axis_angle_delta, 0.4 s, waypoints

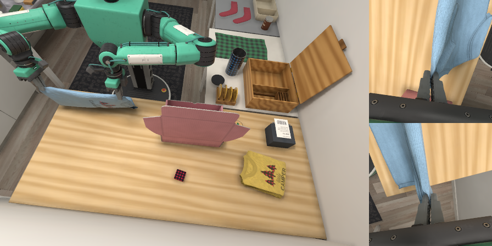R 538 -239 198, 23 0 -97, 97 0 23, 4. L 536 125 198, 22 0 -98, -98 1 -22, 4. Base. Camera 991 431 888, -46 1 -89, -10 99 7

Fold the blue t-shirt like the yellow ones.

right position: -3.2 0.2 3.2; rotation: -0.01 -1.00 0.01 4.0; gripper: 0.2
left position: -3.0 0.2 3.2; rotation: -0.05 -1.00 0.02 3.9; gripper: 0.2
base: 0.0 0.0 0.0
